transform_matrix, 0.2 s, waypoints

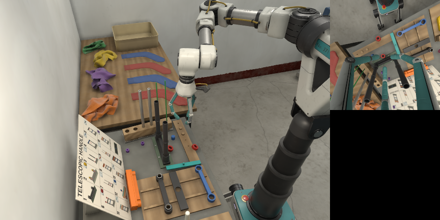R 464 -151 254, 1 -1 -100, 73 68 0, 40, tips 0 -27 199, 23 13 200, -23 13 200. Base. Camera 610 594 951, -6 -76 -65, -100 10 -2
matrix: -0.682 0.732 0.008 0.464 0.732 0.682 -0.009 -0.151 -0.012 0.000 -1.000 0.254; gripper: 0.040; thumb: 0.000 -0.027 0.199; index: 0.023 0.013 0.200; middle: -0.023 0.013 0.200
base: 0.000 0.000 0.000

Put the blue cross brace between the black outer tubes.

matrix: -0.587 0.809 0.006 0.435 0.809 0.587 -0.009 -0.104 -0.011 -0.001 -1.000 0.230; index: 0.023 0.013 0.199
